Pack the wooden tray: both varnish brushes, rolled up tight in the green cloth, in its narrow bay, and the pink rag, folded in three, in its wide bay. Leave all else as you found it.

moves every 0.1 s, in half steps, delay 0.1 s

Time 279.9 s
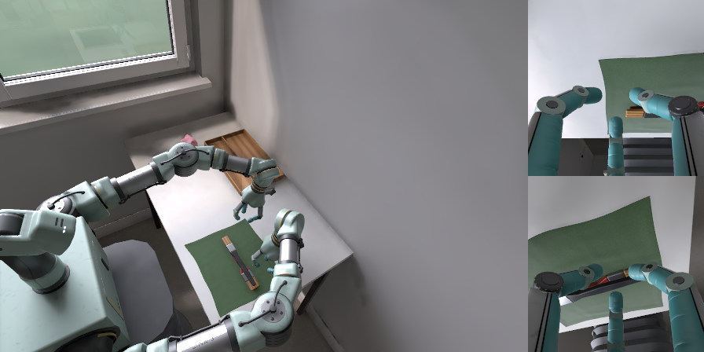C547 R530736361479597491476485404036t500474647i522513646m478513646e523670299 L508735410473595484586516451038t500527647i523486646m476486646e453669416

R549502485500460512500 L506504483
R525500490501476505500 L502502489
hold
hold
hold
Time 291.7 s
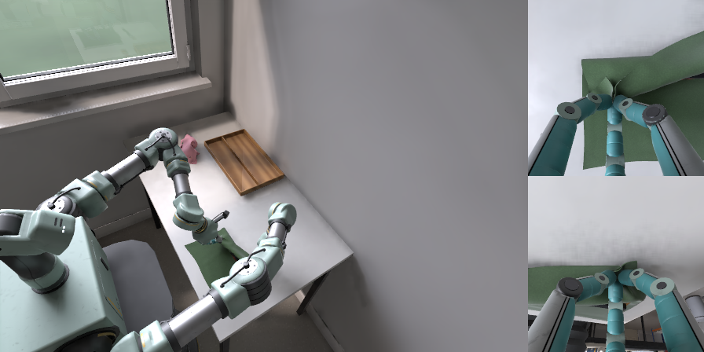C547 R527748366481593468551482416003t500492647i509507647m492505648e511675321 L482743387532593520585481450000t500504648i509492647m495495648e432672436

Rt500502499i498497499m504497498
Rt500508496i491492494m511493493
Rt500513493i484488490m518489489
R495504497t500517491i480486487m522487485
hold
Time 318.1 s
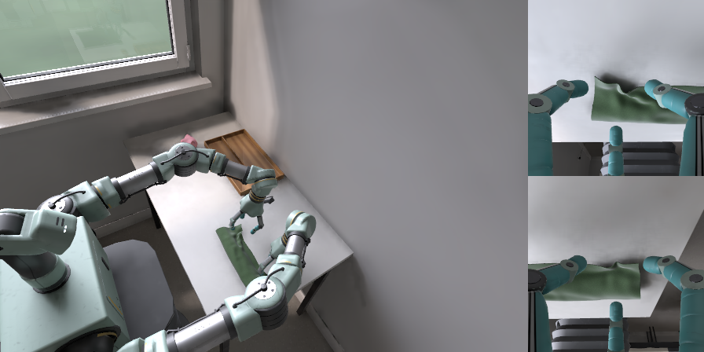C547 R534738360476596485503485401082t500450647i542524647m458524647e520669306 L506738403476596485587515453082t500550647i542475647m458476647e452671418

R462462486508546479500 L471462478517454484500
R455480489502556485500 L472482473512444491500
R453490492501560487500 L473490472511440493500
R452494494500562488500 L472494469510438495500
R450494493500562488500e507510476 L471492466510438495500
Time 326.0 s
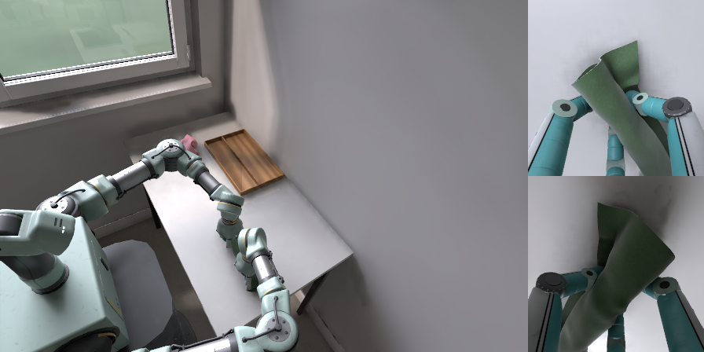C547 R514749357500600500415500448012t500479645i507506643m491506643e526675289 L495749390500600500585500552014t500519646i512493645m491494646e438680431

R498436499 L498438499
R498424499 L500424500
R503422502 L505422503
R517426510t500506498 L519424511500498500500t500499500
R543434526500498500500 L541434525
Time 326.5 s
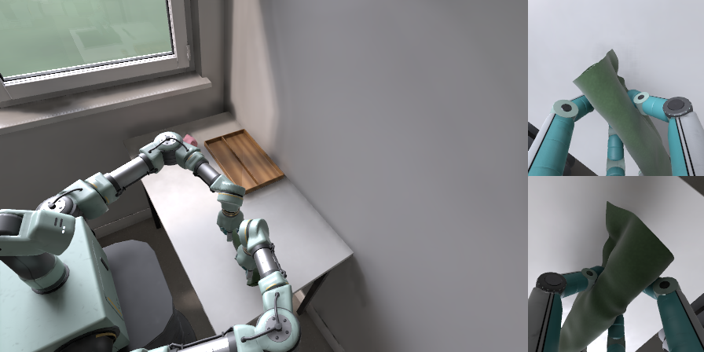C547 R514735357500600500415500448012t500479645i507506643m491506643e526667289 L495735391500600500585500552015t500521646i512493646m490494646e438672432

R567444541 L565444540
R584454551 L582456550500498500500
R586464550500498500500i496495498 L583466548
R571474541 L568474542
R549480527 L546480528
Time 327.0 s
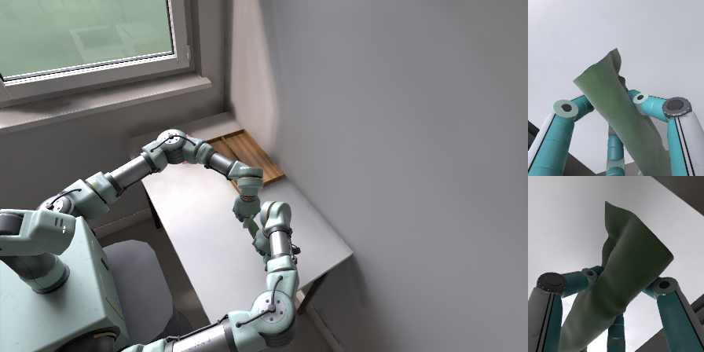C547 R528726366499600500415500447012t500479645i507506643m491506643e523660295 L509726399500600500585501553015t500520646i512493646m490494646e444664426

R524488515 L524488515
Rm505497498
hold
hold
Rt500507498
hold
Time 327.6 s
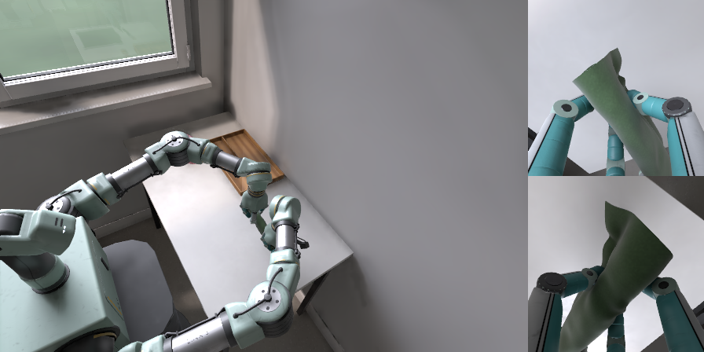C547 R534724369500600500416500446011t500479645i507506644m491505643e521659300 L515724402500600500585500553015t500520646i512493646m490494646e447663422

Rt500506498
Ri497496498m503498499
Rt500505498
Rt500504499i498497500m502499500
Rt500503499i499498500m501499500
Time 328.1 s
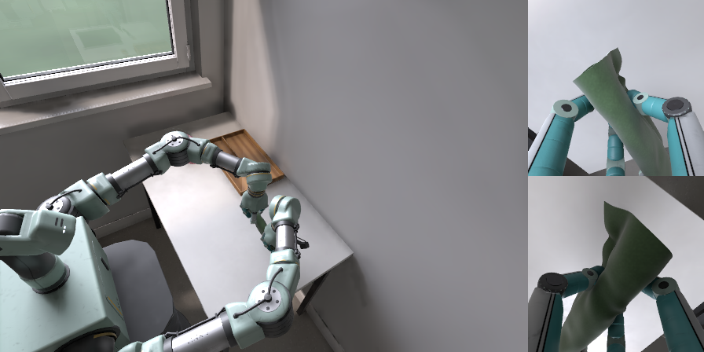C547 R534724369500600500416500446012t500479646i507506644m491506644e521660300 L515724402500600500585500553015t500520646i512493646m490494646e447663422

Ri500498500m500500501
Rt500503499m499500500
Rt500502500i501499501
Ri502499501m499500501
Rt500501500m499501501
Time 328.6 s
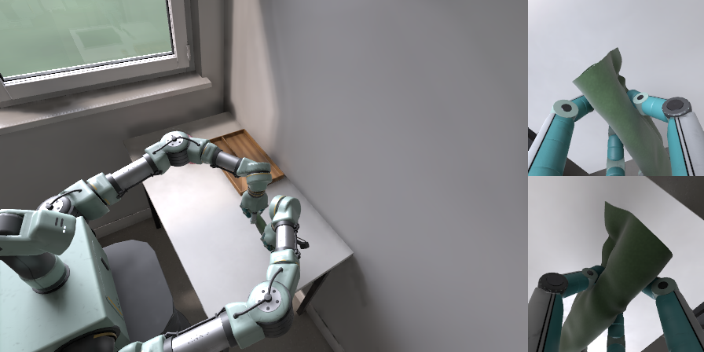C547 R534724369500600500416500446013t500478646i508506645m490506645e521660300 L515724402500600500585500553015t500520646i512493646m490494646e447663422

hold
hold
hold
hold
Rm499500500
Ri501499500
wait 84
B500501500
B500502500
hold
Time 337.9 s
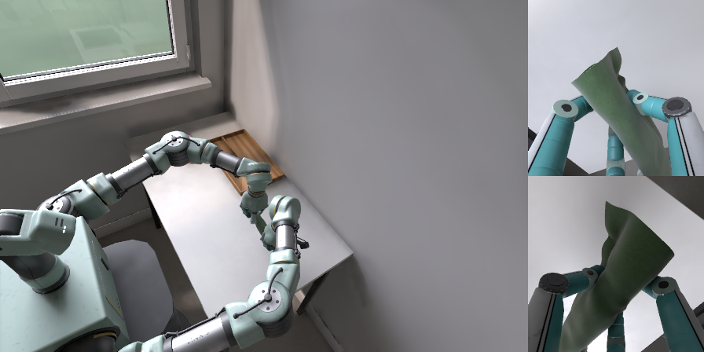C547 R534724370500600500416500446016t500478647i510507646m488507646e521660300 L515724402500600500585500553015t500520646i512493646m490494646e447663422

B500502500
hold
B501502500
B501502500
B500503500
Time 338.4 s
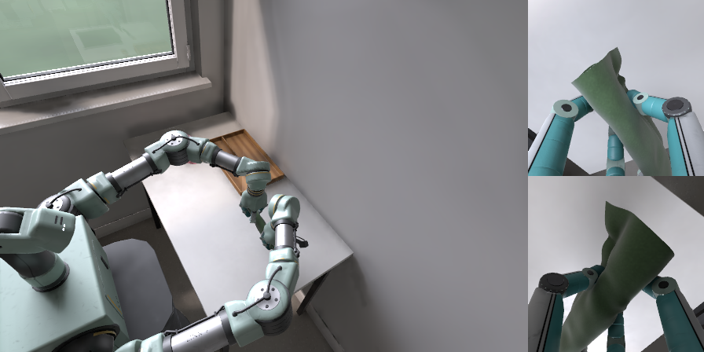C547 R534724370500600500416500446016t500478647i510507646m488507646e520660301 L515724403500600500585500553015t500520646i512493646m490494646e446663423

B500503500
B500504500
B501505500
B501506500
B501506500
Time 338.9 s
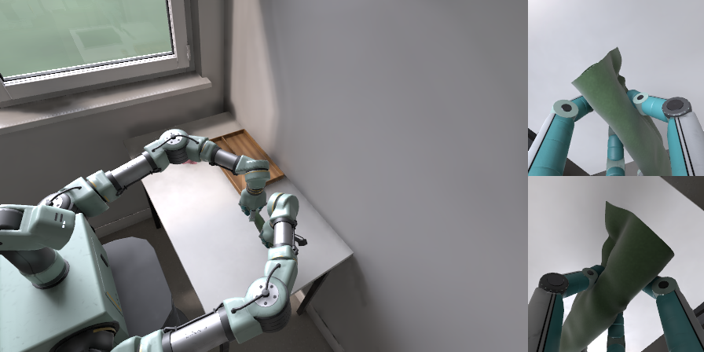C547 R533724372500600500416500446016t500478647i510507646m488507646e520659303 L514724405500600500585500553015t500520646i512493646m490494646e446663425

B501506500
R497496498 L497496498 B501507500
B501508500
B501508500
B501509500
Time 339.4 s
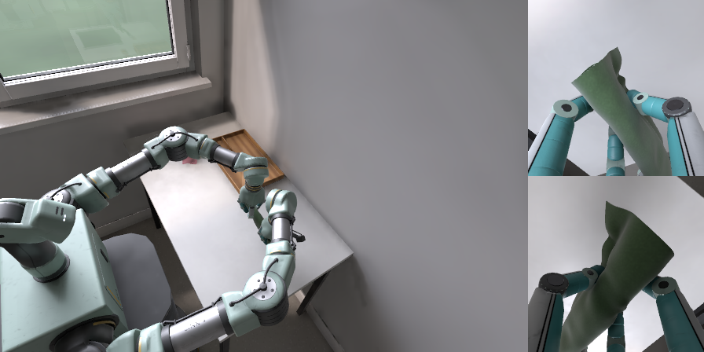C547 R532724376500600500416500446016t500478647i510507646m488507646e518659306 L512724408500600500585500553015t500520646i512493646m490494646e444663428

B501509500
B501510500
B501510500
B501510500
B501510500
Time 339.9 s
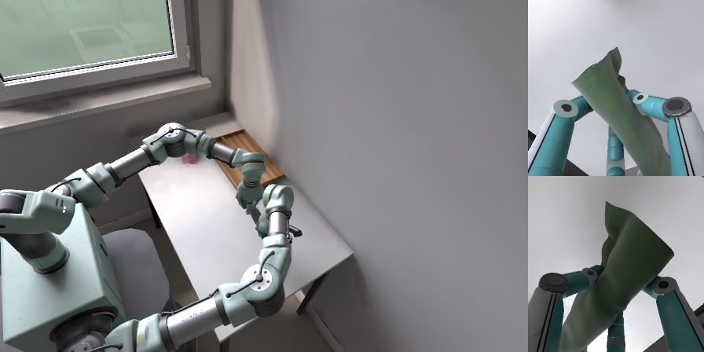C547 R530724380500600500416500446016t500478647i510507646m488507646e516659310 L510724413500600500585500553015t500520646i512493646m490494646e442663432

B502511500
B502511500
B501511500
B501512500
B501512500
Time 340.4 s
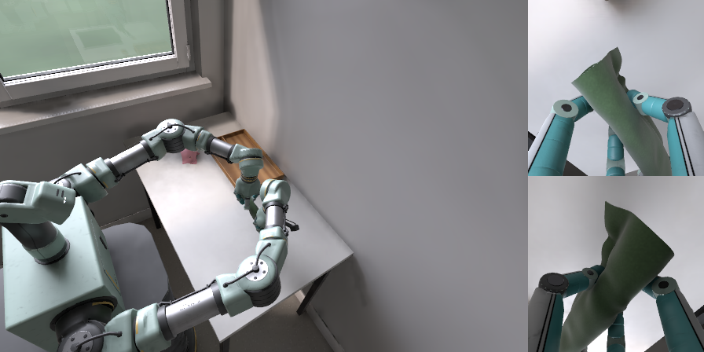C547 R528724385500600500416500446016t500478647i510507646m488507646e514659315 L508724418500600500585500553015t500520646i512493646m490494646e440663437

B502512500
B502512500
B502512500
B501511500
B501511500
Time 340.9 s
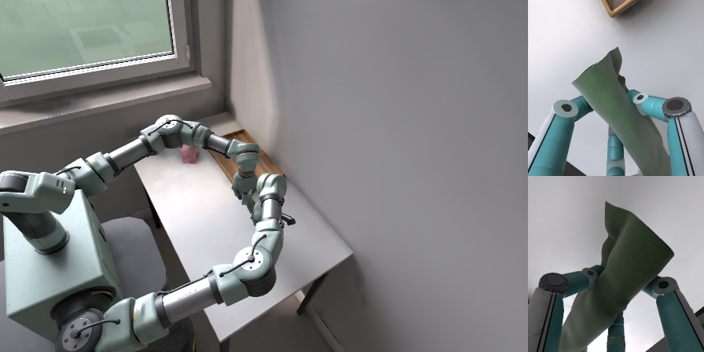C547 R525724391500600500416500446016t500478647i510507646m488507646e512659321 L506724424500600500585500553015t500520646i512493646m490494646e438663443

B501512500
B501512500
B501511500
B502511500
B502511500
